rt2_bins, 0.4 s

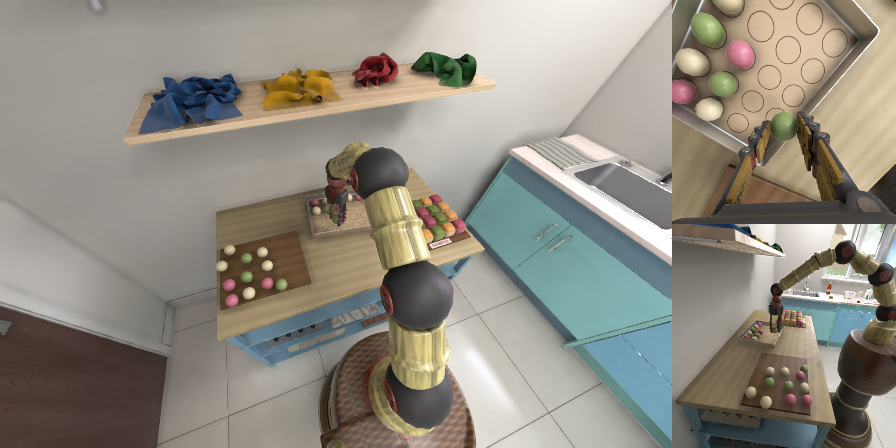R 708 -37 950, -2 1 -100, -83 -55 1, 42. Base. Camera 53 169 1742, 61 -19 -77, -29 -96 0

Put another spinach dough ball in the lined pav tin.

0 179 76 127 128 128 128 174 128 128 128
